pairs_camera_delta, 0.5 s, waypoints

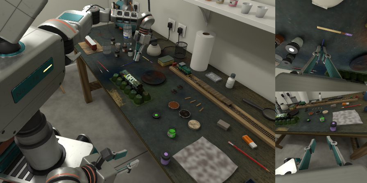R -34 241 701, 57 2 82, 74 43 -52, 47. L -8 -228 1355, -25 85 47, 58 52 -62, 5. Camera 706, 0 -77 -64

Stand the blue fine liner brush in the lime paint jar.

R: position x=+0 y=+0 z=+0 | L: position x=+0 y=-22 z=-18 rotation rx=+0.0 ry=-0.2 rz=-0.2 grip=-4
